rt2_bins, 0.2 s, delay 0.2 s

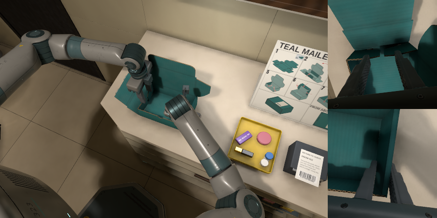R 600 -67 32, 25 6 -97, 24 -97 0, 23. L 586 135 77, 1 0 -100, 97 24 1, 51. Base. Camera 282 -290 934, 31 33 -89, 61 -79 -9

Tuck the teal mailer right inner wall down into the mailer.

0 129 125 128 126 128 127 240 128 129 134 128 128 128 150 128 128 128
